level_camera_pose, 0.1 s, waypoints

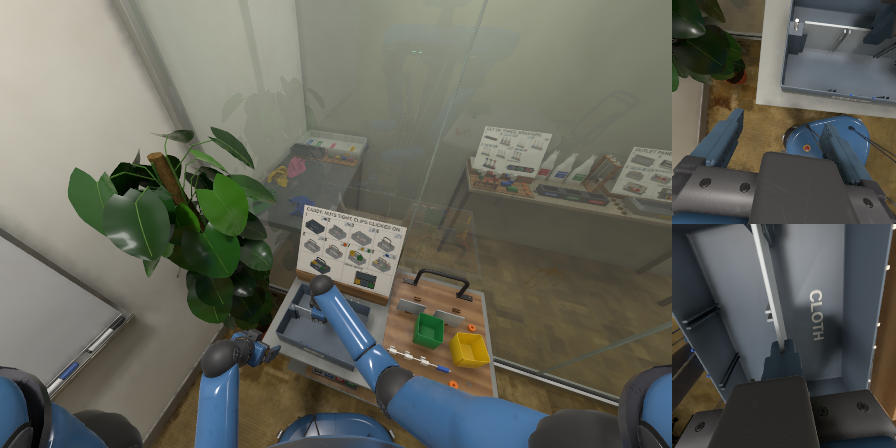R -43 841 348, 1 100 0, 35 0 94, 3. L -230 756 233, 9 90 42, 92 9 -39, 94. Base. Camera 994, 0 71 71, 100 0 0
R489710337501600500535500594003 L443689308509590542592509461094 B500500500

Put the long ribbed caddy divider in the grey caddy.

R492716336501600500535500594000 L443689308509591541592508462094
